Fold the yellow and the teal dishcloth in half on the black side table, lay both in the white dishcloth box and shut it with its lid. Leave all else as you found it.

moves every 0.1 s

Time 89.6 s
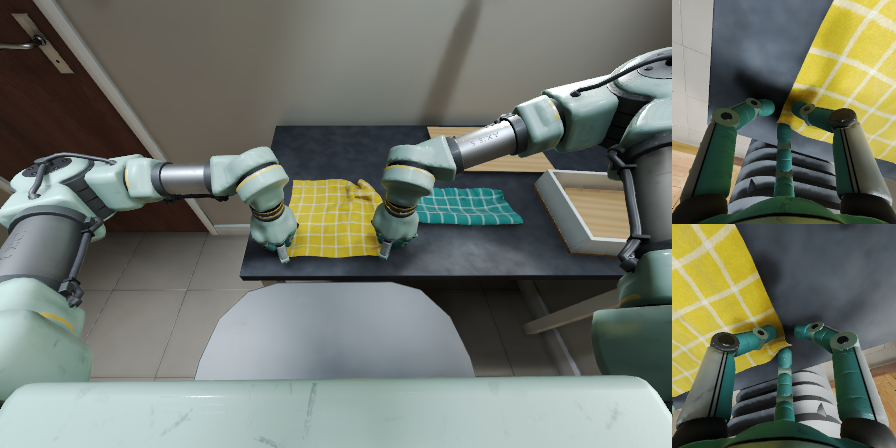C554 R531626324503600502558500419025t500482647i519511646m482512647e592536318 L467625322497600502561500579024t500518647i518490647m482490647e399567312

R498500503t500505500i496498500m504496500 L503499502t500495500i496503500m505503500
R498500503t500505500i496498500m504496500 L503499502t500495500i495503500m505503500
R498500503t500505500i496498500m505496500 L503499503t500495500i495502500m505503500
R498500504t500505500i496497500m505496500 L503499503t500494500i495502500m506503500
R497500504t500506500i496497500m505495499 L502500503t500494500i495503500m506504499
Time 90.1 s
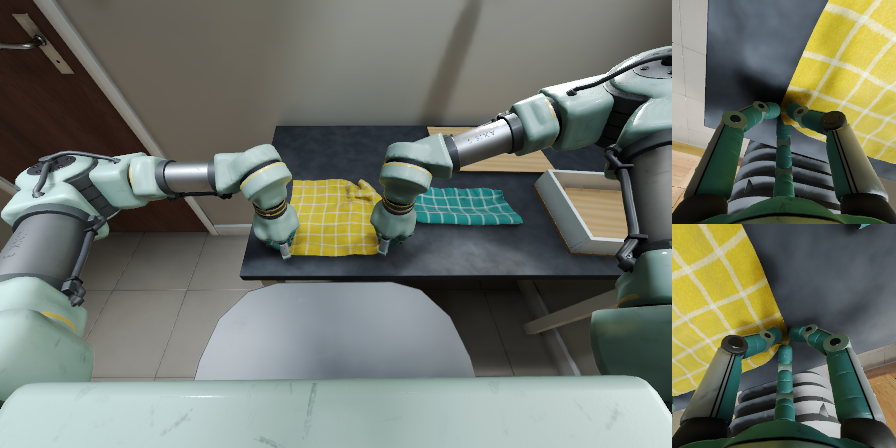C554 R530625326503600502558500419013t500488647i513508647m486510648e591536319 L468625323497600502561500579012t500512647i512493647m487492648e400567313

R497500504t500506500i496497500m506495499 L502500503t500494500i495503500m506504499
R498500503t500506500i496498500m505496499 L502500503t500494499i495503499m506504499
R499500502t500506500i495497500m505496500 L502500502t500494499i494503499
Rt500506499i495497499m505495499 Lt500493499i494504499m506504499
R500501501t500502499i494497499m506494499 L501500501t500495499i494504499m502503499
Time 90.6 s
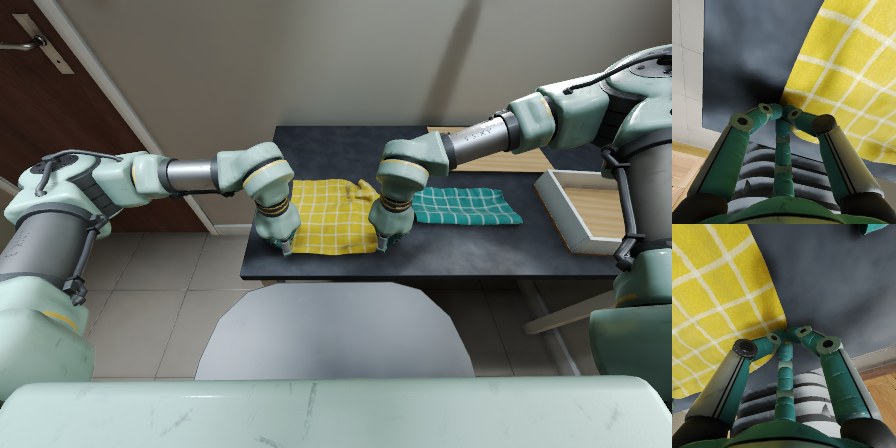C554 R529625327503600502558500419003t500495648i510505648m490508649e590536319 L469625325497600502561500579002t500506648i508495649m491493649e401567313

Ri493497499m502496498 Lt500496498i496503498m504504498
Ri493496499 Lt500491495i489507493m511509493
Ri492496498 Lt500486492i483511488m517512489
Rt500505498i493496496m507493497 Lt500483490i479513485m521514486
Rt500510495i487493491m514490492 Li480511486
Rt500514492i482490487m520487488
Rt500515491i480489486m521486486 Lt500484491
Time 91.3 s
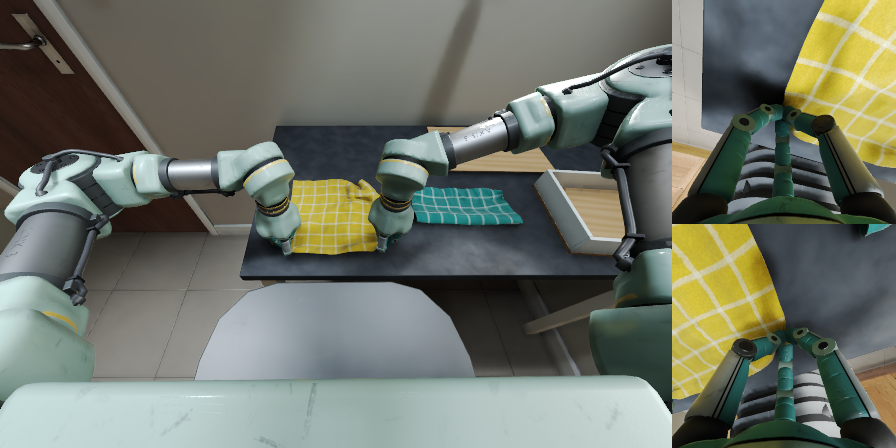C554 R529625327503600502558500419001t500496647i507504648m490508648e590536319 L469625325497600503561500579000t500505648i506496648m492493648e401567313

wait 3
R500493501 L500492501
R500484503 L500483502
R500472505e499480496 L500472505
R501464506e500475494 L500465505
R500463505 L500463505
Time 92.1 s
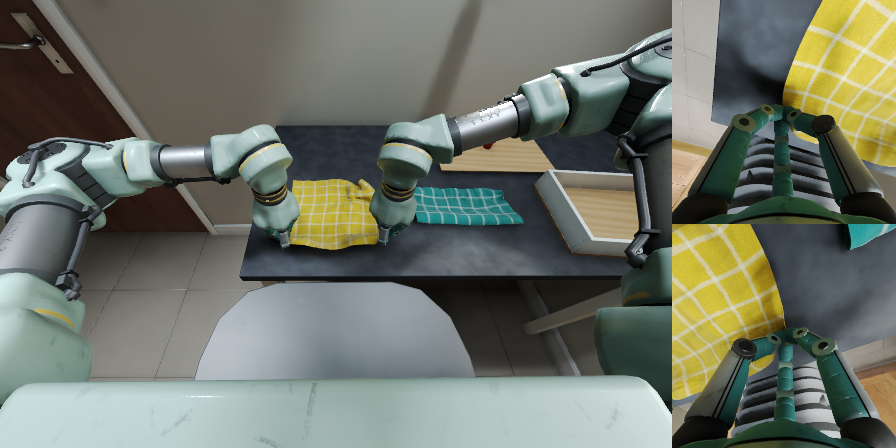C554 R529618329503600502558500419001t500496647i507503648m490508648e590531318 L469618326497600503561500579000t500504647i506496648m493492648e401562314

R500467505 L500467504
R500477503 L500477503
hold
hold
hold
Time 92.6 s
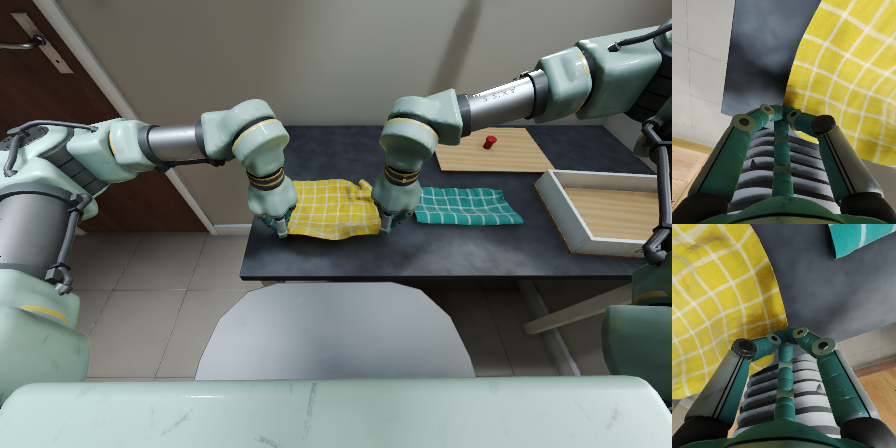C554 R529611330503600502558500419001t500496647i507503648m490508648e591525316 L469611327497600502561500579000t500504647i506496648m493492648e402557314

hold
hold
R500491498 L500491498
R501483497 L500482497
R501469495501500500500 L499469496
R502459493 L499459494
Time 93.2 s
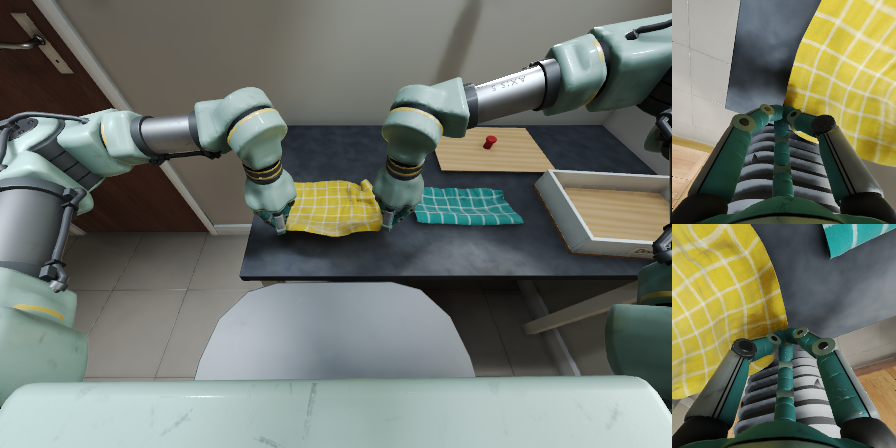C554 R529605329503600502558500419001t500496647i507503648m490508648e592523315 L469605327497600503561500579000t500504647i506496648m493492648e402554315

R502450492501501500500 L498450493e500471500
R502445491 L498445492501500500500e502468500
R502442490 L498442491
R502441488501501500500 L498441490501501500500
R501442486 L499442488
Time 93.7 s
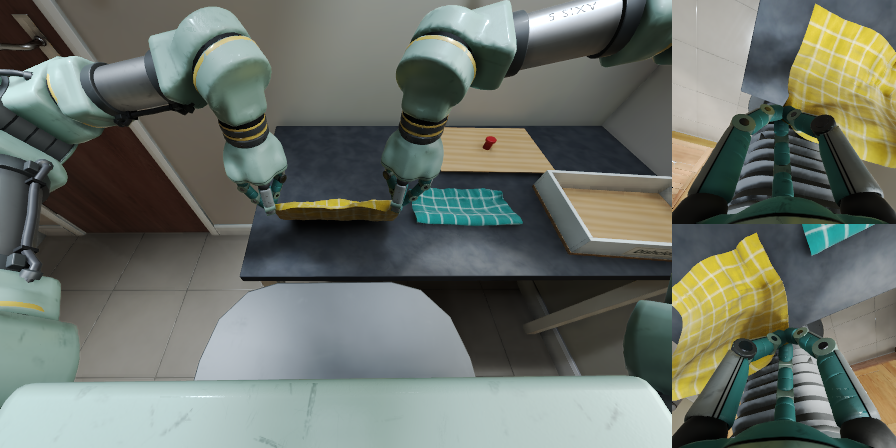C554 R530585326503600503557501418001t500496647i507503648m490508648e594511308 L468585324497600504561499579000t500504647i506496648m493492648e402542314

R501443483 L499443485
R501443480500501500500 L499443482500501500500
R501444477 L499444480
R500447475500501500500e501471475 L500447478500502500500
R500451476500501500500 L500451478
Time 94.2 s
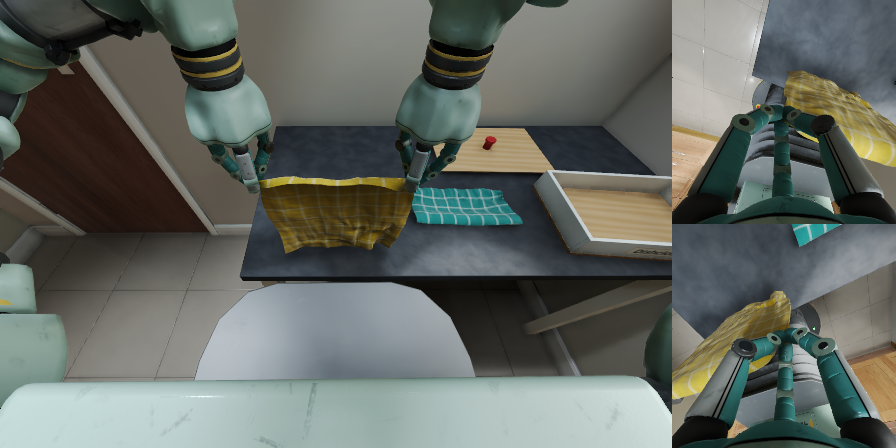C554 R530564319503600504556502417001t500496647i507503648m490508648e596499299 L468563318497600504563498578000t500504647i506496648m493492648e402526312

R500459479 L500459481
R500467483 L500467485
R500479489 L500479491
L500489495
hold
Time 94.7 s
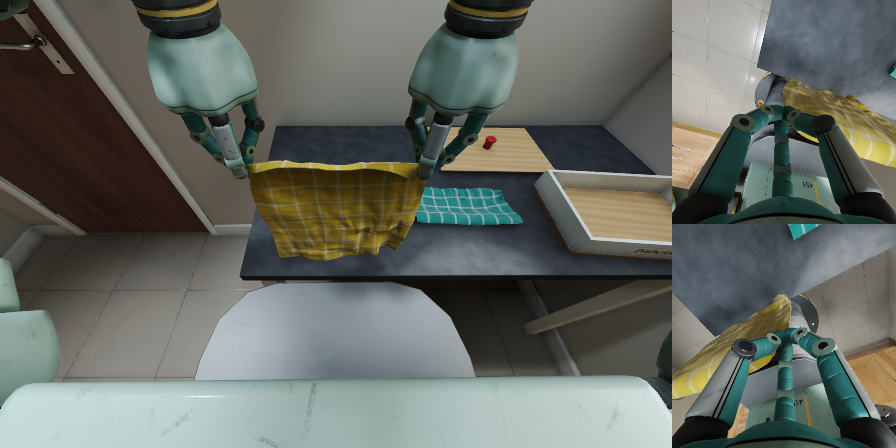C554 R530553314503600504556502417001t500496647i507503648m490508648e596492293 L468553313497600504563499578000t500504647i506496648m493492648e403517309

hold
hold
hold
R500499498500501500500
hold
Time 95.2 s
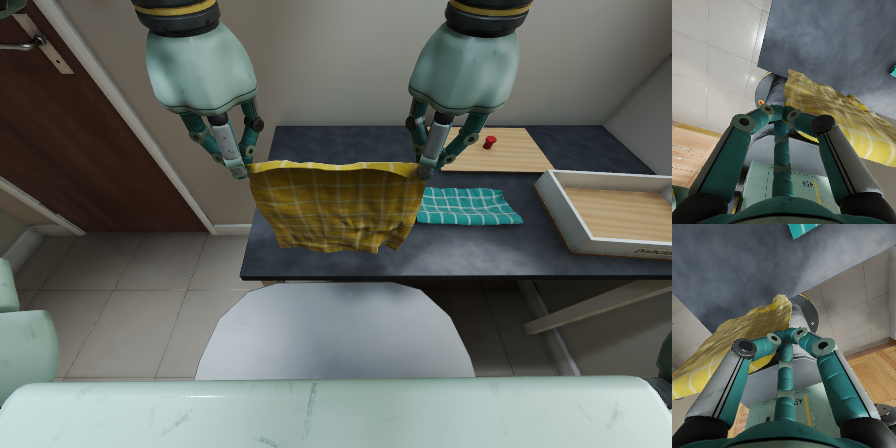C554 R530553314503600504555502417001t500496647i507503648m490508648e596492293 L468553313497600504563499578000t500504647i506496648m493492648e403517309

R500499499
hold
hold
hold
hold
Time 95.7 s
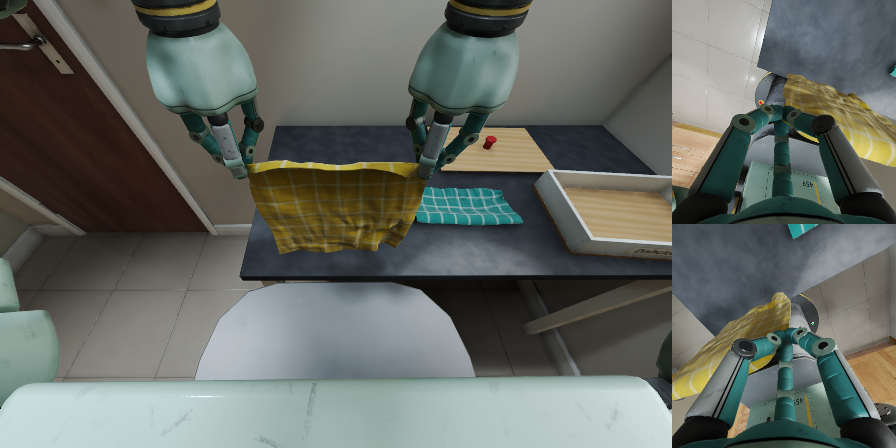C554 R530553314503600504555502416001t500496647i507503648m490508648e596492293 L468553313497600504563499578000t500504647i506496648m493492648e403517309

hold
hold
hold
hold
hold
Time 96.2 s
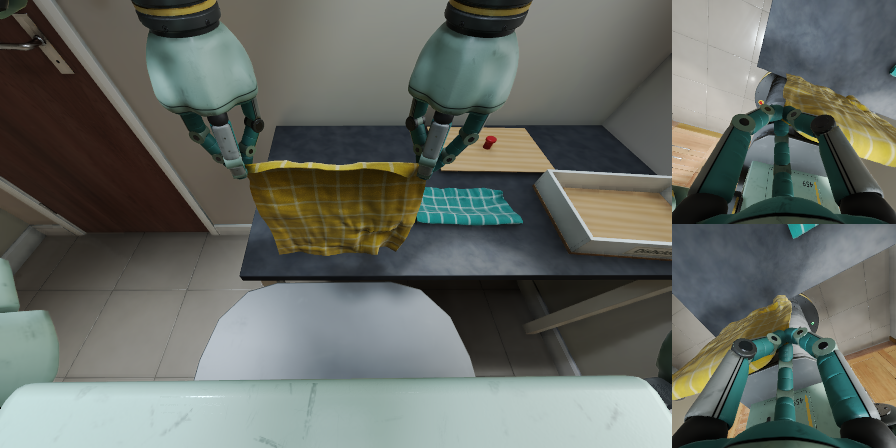C554 R530553314503600504555502416001t500496647i507503648m490508648e596492293 L468553313497600504563499578000t500504647i506496648m493492648e403517309

hold
hold
hold
hold
hold
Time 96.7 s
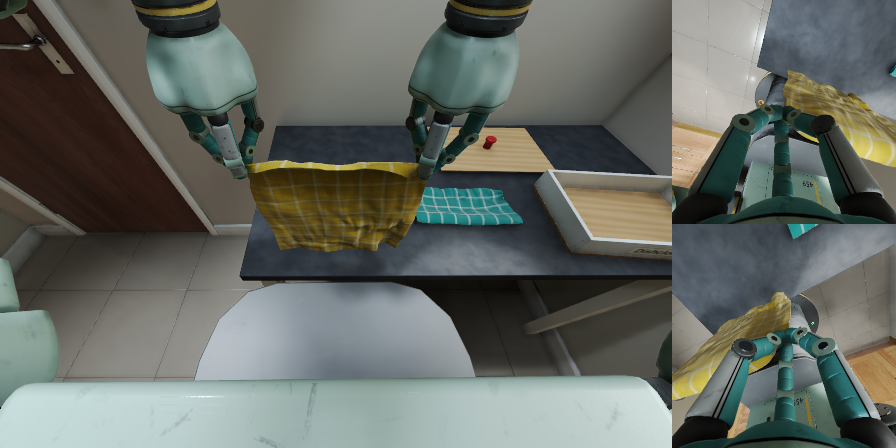C554 R530553314503600504555502416001t500496647i507503648m490508648e596492293 L468553313497600504563499578000t500504647i506496648m493492648e403517309

hold
hold
R500508502 L500507503
R500517508 L500516508
R500527517 L500527517
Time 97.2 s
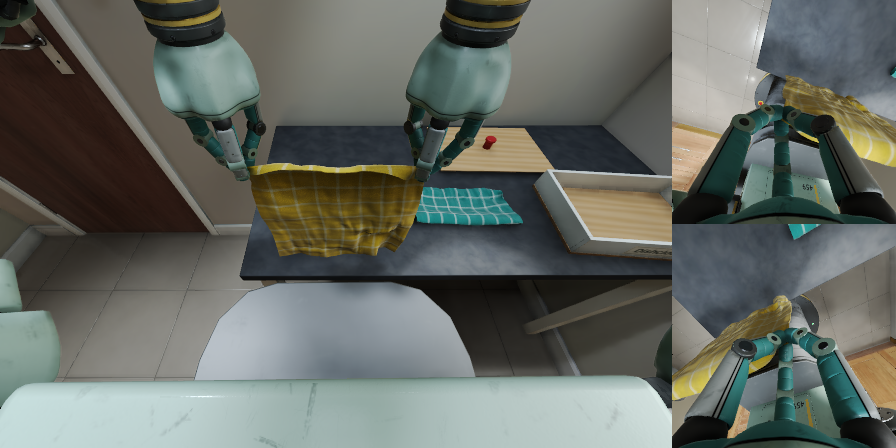C554 R530556315503600504555502416001t500496647i507503648m490508648e596493294 L468556315497600504563499578000t500504647i506496648m493492648e403518310

R500532527 L500533527
R499532537 L500533537
R500530543 L499530543
R500528546 L499528546e504519508
R500528546 L499528546e506520509
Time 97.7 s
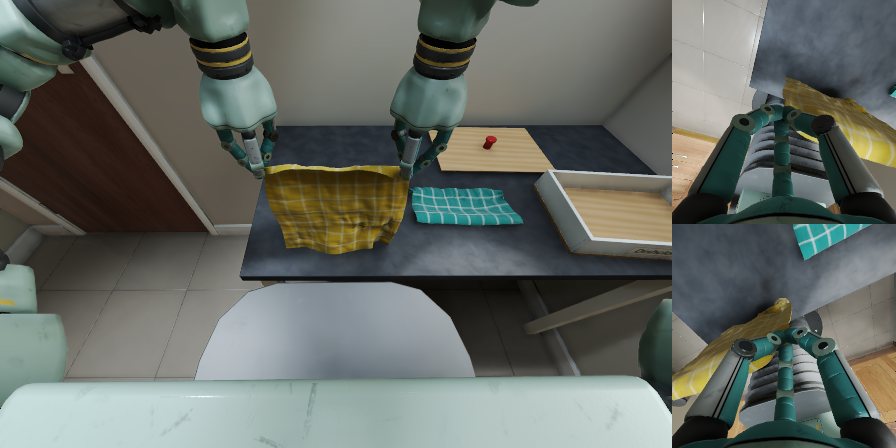C554 R530567328503600503555501416001t500496647i507503648m490508648e594500302 L467567328497600503563499578000t500504647i506496648m493492648e403526312

R500531545 L500531545
R500533544 L499533543
R500535543 L499535542
R500535542 L499535542
R500536541 L500536541
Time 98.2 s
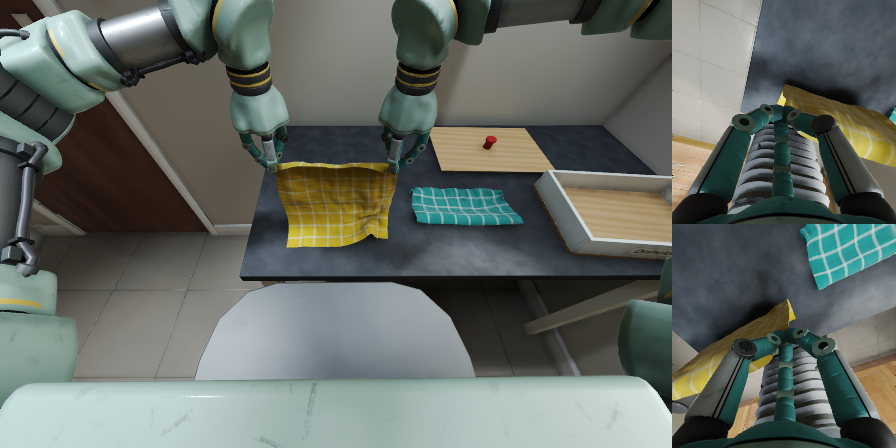C554 R530582347503600503555501416001t500496647i507503648m490508648e589509310 L467582347497600503563499578000t500504647i506496648m493492648e406534315

R500536541 L500536541
R500536541 L500536541
R500536541 L499536542
R500536541 L499536542
R500536541 L500536541
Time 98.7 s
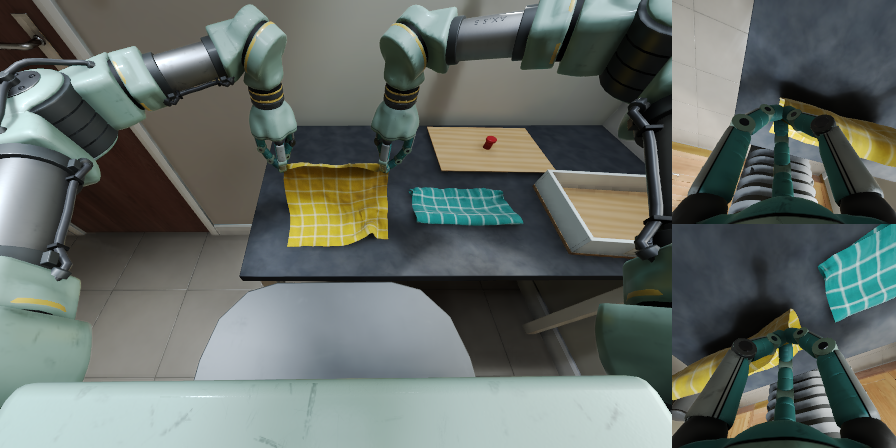C554 R530596364503600503555501416001t500496647i507503648m490508648e582520317 L467596363497600503563499578000t500504647i506496648m493492648e412542319

R500536541 L500536541
R500535541 L500535541
R500534542 L499534542
R500533541 L499533541
R500528537 L499528537
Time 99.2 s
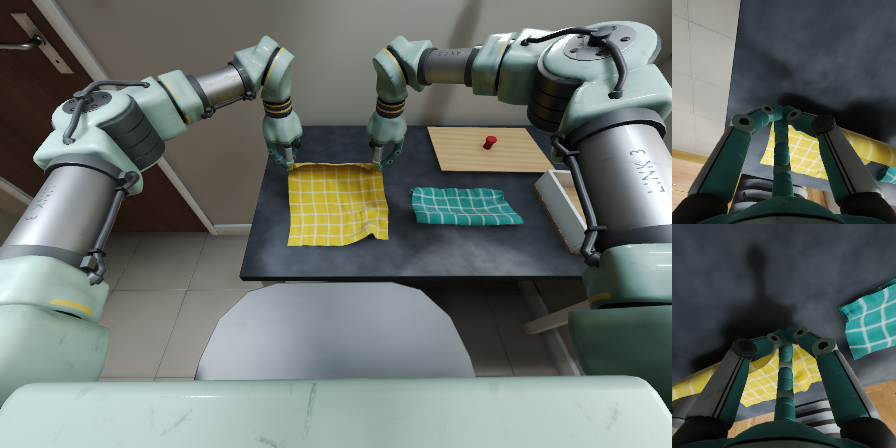C555 R530610380503600503555501416001t500496647i507503648m490508648e572533324 L467610380497600503563499578000t500504647i506496648m493492648e422549323

R500521528 L500521528
R500509510 L500509510
R501498490 L500498489e494504499
R501490470e521485494 L500490470e477502494
R501488457 L500487457
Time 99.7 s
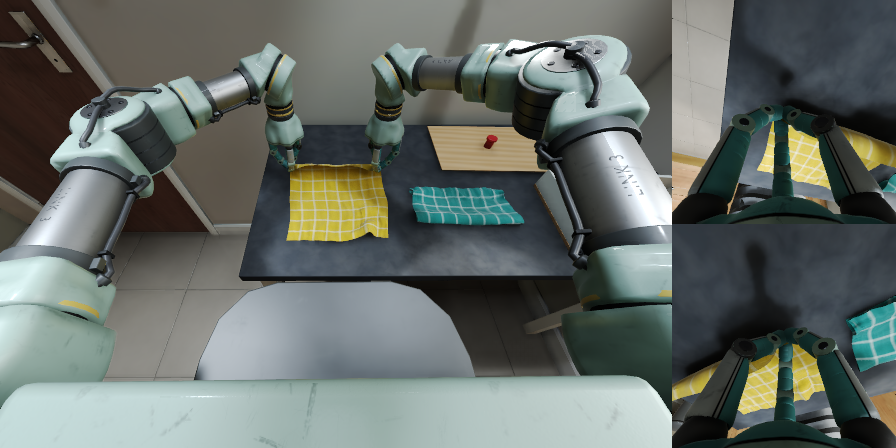C555 R530612381503600504555502416001t500496647i507503648m490508648e569536324 L467612380497600504563499577000t500504647i506496648m493492648e425552323

R500490449 L500490449
R500494446 L500495446
R500499445 L500499445
R501500446 L500500446
R501501451 L500500451
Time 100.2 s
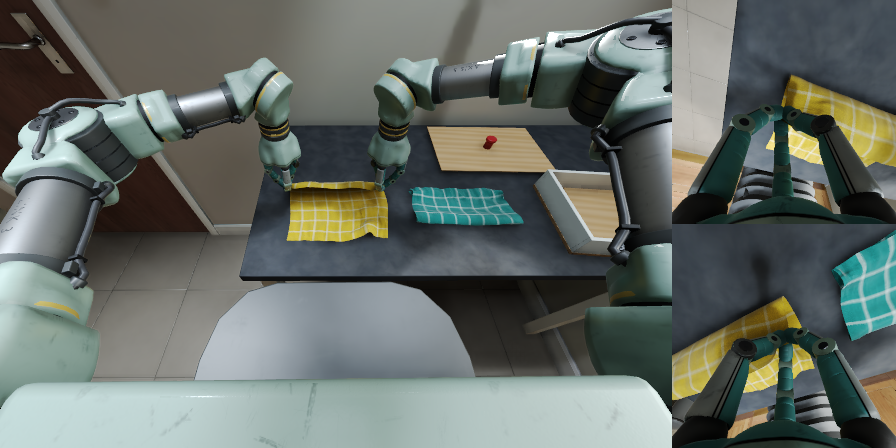C555 R530612363503600504555502416001t500496647i507503648m490508648e582529320 L467611362497600505563498578000t500504647i506496648m493492648e411553319

R501500458 L500501458
R500500471 L500500472
L500500484
hold
hold
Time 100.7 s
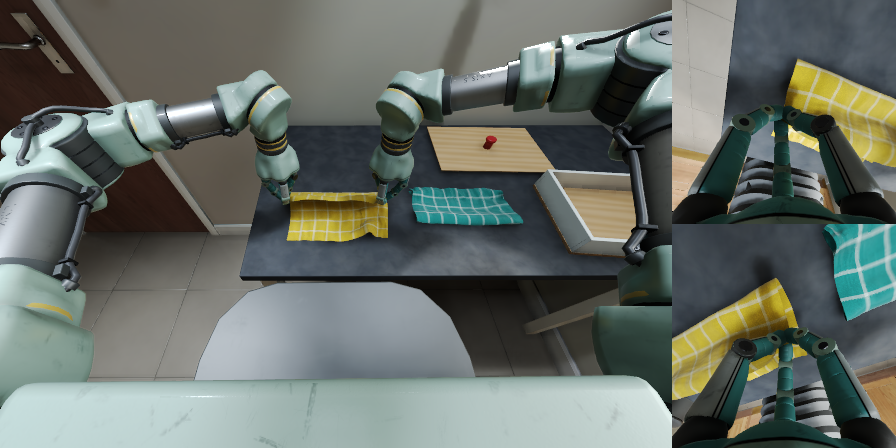C554 R530612352503600504555502416001t500496647i507503648m490508648e586528318 L467612352497600504563498578000t500504647i506496648m493492648e406554317

hold
hold
R501501492 L501501491
R502503484500499500500 L502503483
R503506475 L502506473
R503508468 L503508467
